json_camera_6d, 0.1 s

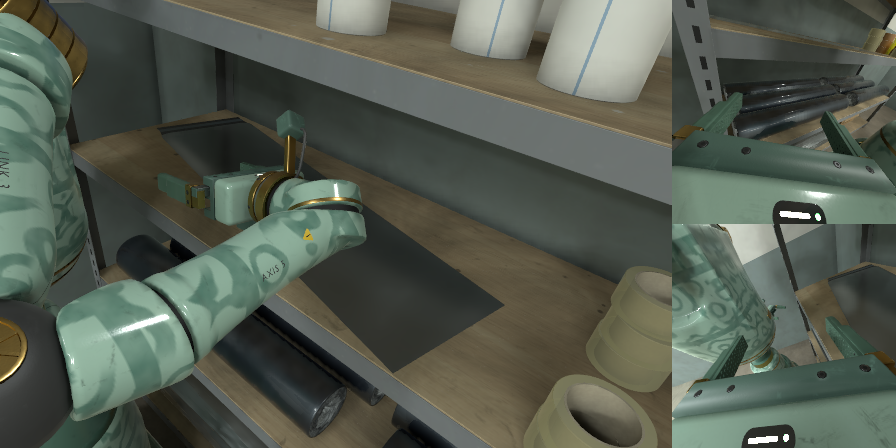R -164 -62 583, -74 -27 62, 67 -20 71, 110. L -698 -52 998, 94 3 34, 26 57 -78, 110. Camera 1397, 11 -84 -54
{"right": {"position": [-0.164, -0.062, 0.583], "rotation": [0.064, -0.941, -0.331, 0.675, -0.203, 0.710], "gripper": 0.110}, "left": {"position": [-0.698, -0.052, 0.998], "rotation": [0.219, -0.818, -0.531, 0.260, 0.574, -0.777], "gripper": 0.110}}

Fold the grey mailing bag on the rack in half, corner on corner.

{"right": {"position": [-0.164, -0.062, 0.583], "rotation": [0.066, -0.941, -0.332, 0.674, -0.204, 0.710], "gripper": 0.110}, "left": {"position": [-0.698, -0.049, 1.001], "rotation": [0.218, -0.819, -0.531, 0.260, 0.574, -0.777], "gripper": 0.110}}
